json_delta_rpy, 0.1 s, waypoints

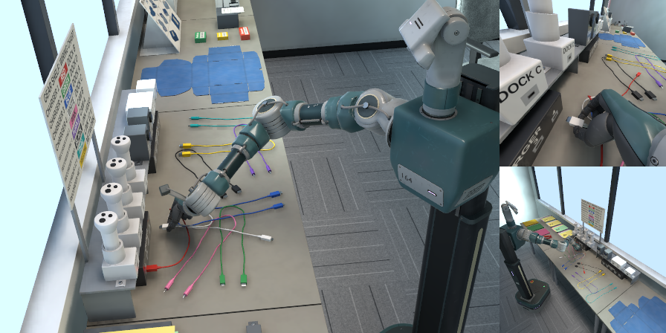R 496 -551 39, 43 -26 -86, -52 -86 0, 5, tips 16 32 124, 16 59 126, 7 45 62, -10 43 56, -22 42 51. Base. Camera 1038 721 1168, -45 -69 -57, -82 58 -5

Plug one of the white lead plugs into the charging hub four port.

{"arm": {"position": {"x": 6.6, "y": -4.2, "z": -1.0}, "rotation": {"roll": -0.2, "pitch": -0.2, "yaw": -0.3}, "grip": 0.00, "thumb": {"thumb_x": 0.8, "thumb_y": 8.7, "thumb_z": -2.8}, "index": {"index_x": 1.4, "index_y": -8.5, "index_z": -3.0}, "middle": {"middle_x": 0.0, "middle_y": 0.0, "middle_z": -0.1}, "ring": {"ring_x": -0.1, "ring_y": 0.3, "ring_z": -0.4}, "little": {"little_x": 0.4, "little_y": 0.0, "little_z": 0.0}}, "base": {"forward": -0.6, "left": -0.8, "turn_left": 0.0}}
